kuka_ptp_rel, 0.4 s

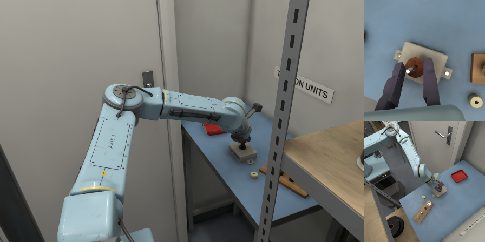R joints -78 77 -72 90 95 52 112, 600 434 79, 55 31 -78, 49 -87 0, 29. Torso joints 524. Camera 126 -249 609, 28 83 -49, 94 -35 -5

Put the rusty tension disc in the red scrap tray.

PTP_REL {A1 -0.04, A2 -0.28, A3 -0.08, A4 -0.02, A5 -0.42, A6 0.04, A7 0.21}
GRIP(0.0)
